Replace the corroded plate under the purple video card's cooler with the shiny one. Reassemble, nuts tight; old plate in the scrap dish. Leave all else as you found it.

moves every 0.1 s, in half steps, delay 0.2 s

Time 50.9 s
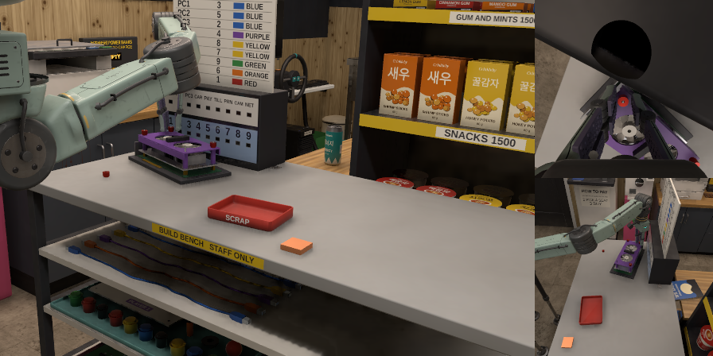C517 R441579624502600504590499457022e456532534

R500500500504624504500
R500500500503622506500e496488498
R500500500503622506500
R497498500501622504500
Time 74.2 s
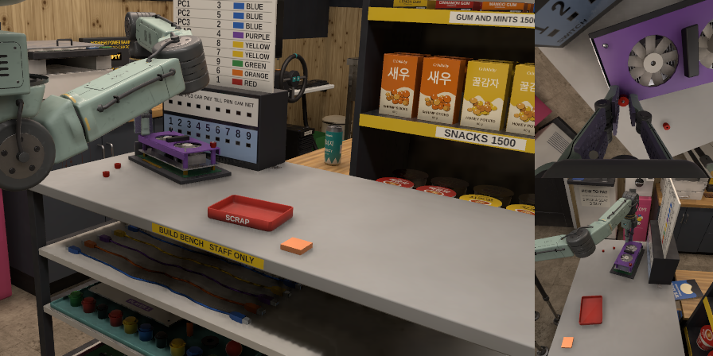C517 R426580612500600500557500418014e461532530

R501500501500376500500
R500500503500378500500e500510503
R500500503500376500500
R499500501500376500500e500510503
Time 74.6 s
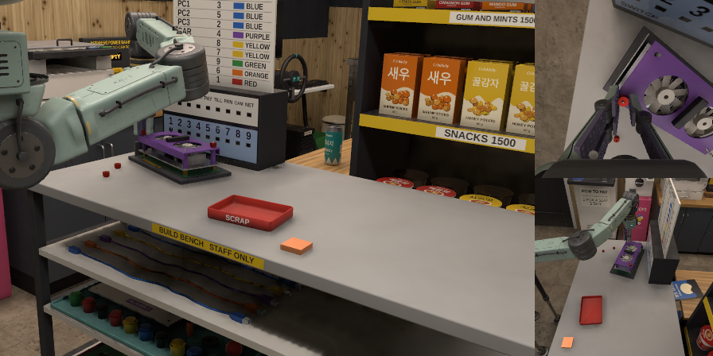C517 R426580612500600500600500493014e461535531

R499500501500378500500
R499500501501378501500e503510500
R499500501500378500500
R499500501500378500500e498508504
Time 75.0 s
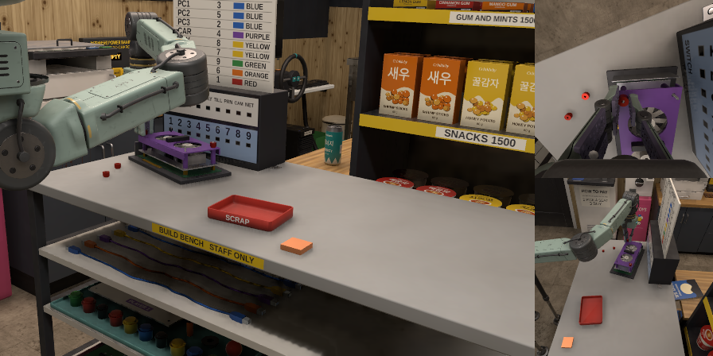C517 R426580612500600500559500581014e462538531

R499500501500378500500
R499500501500378500500e500504500
R499500499500378500500
R499500499500380500500
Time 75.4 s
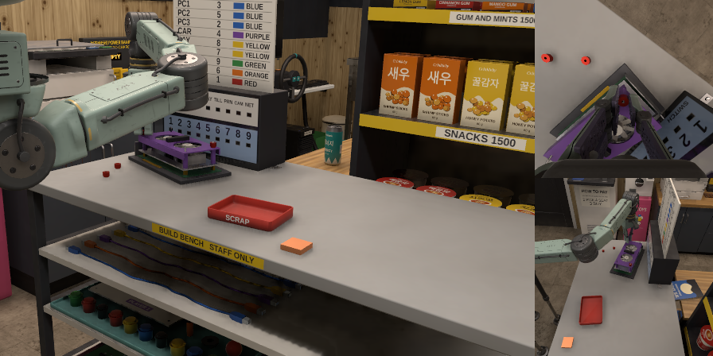C517 R426580613500600500484500599014e461540532

R499500499500378500500e500506503
R499500499500378500500e502482493
R499500499500378500500e502480493
R500500500500380500500
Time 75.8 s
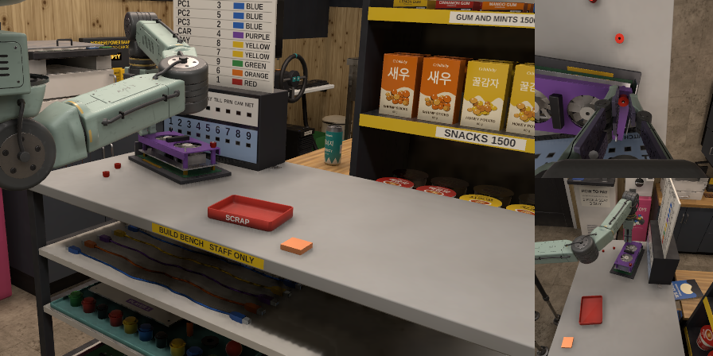C517 R426580612500600500408500539014e461539532

R500500500500386500510e500508503
R500500500500428500509
R500500500500472500500
hold
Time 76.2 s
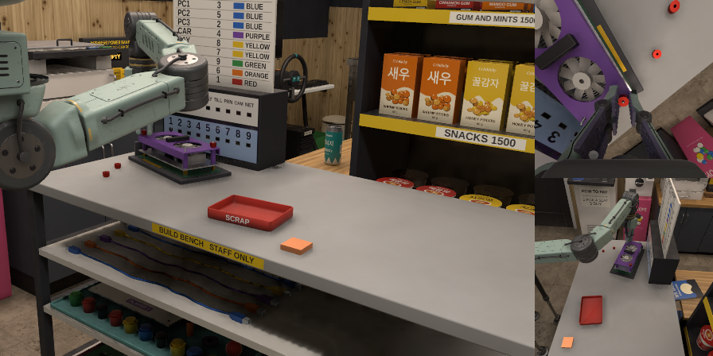C517 R426580612500600500403500477018e462540532

R500500500500508500500
R500500500500550500500
R500500500500596500500e499490499
R500500500500616500500
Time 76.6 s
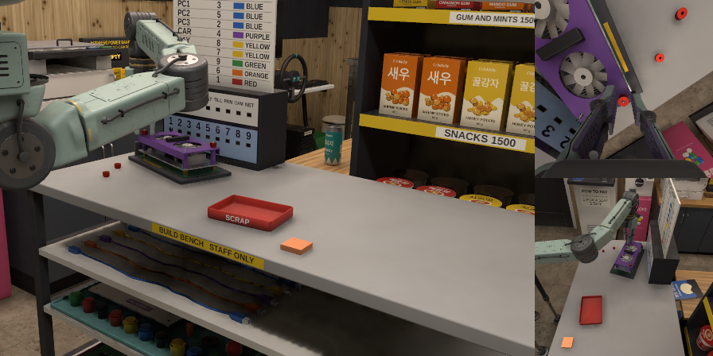C517 R426580612500600500400500499023e462540532

R501500501500620500500e499490499
R500500500500620500500
R500500500500622500500e500486494
R500500500500622500500
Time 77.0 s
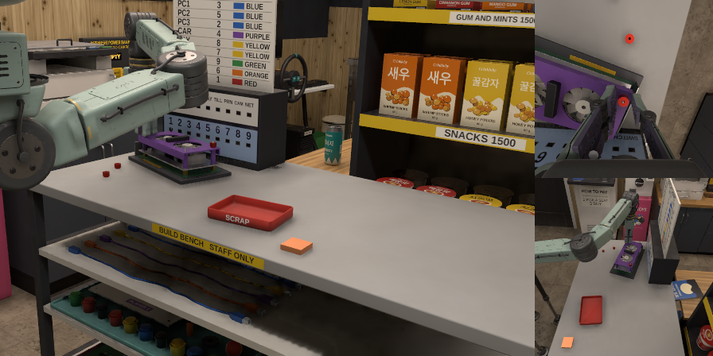C517 R426580612501600500428500570023e461538532

R501498501500622500500e499486496
R500500500501622501500
R501500499500620500500e500486494
R501500499500622500500
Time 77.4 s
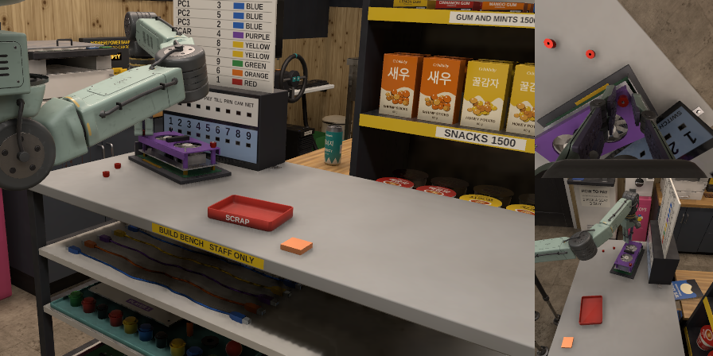C517 R426580612500600500520500598023e461535531

R500498500500622500500e497484497
R500500500500622500500
R500500500500622500500e497482494
R500502500501622501500
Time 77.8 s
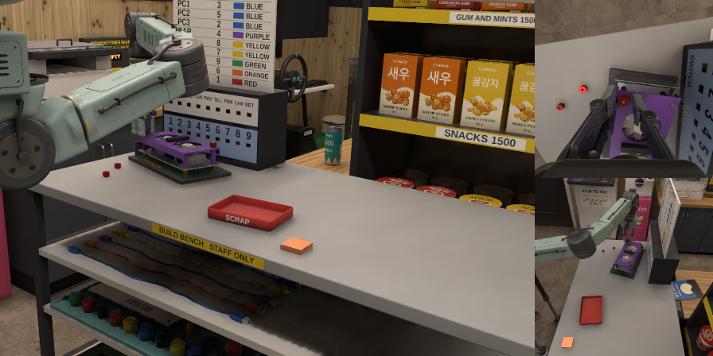C517 R426579612501600500584499555023e461532530

R501498499501622501500e497480494
R501500499499622501500
R500500500499622501500e493480496
R500500500500622500500
